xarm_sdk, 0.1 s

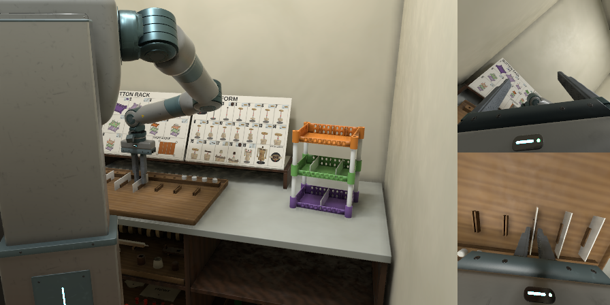R 615 -188 35, 0 0 -100, 49 87 0, 19. L 525 68 347, 75 -56 37, -57 -25 78, 128. Base. Camera -1023 -166 624, 93 -22 -28, -23 -97 0
right.set_servo_cartesian([614.8, -187.6, 34.8, 179.9, -0.3, 150.6])
right.set_gripper_position(129)
left.set_servo_cartesian([524.5, 68.2, 347.1, 64.8, -30.4, 66.6])
left.set_gripper_position(850)
base.move(0.0, 0.0, 0.0)

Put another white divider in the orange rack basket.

right.set_servo_cartesian([614.3, -187.6, 33.3, 179.9, 0.1, 150.6])
left.set_servo_cartesian([524.6, 68.1, 347.1, 64.8, -30.4, 66.6])
base.move(0.0, -0.1, 0.0)
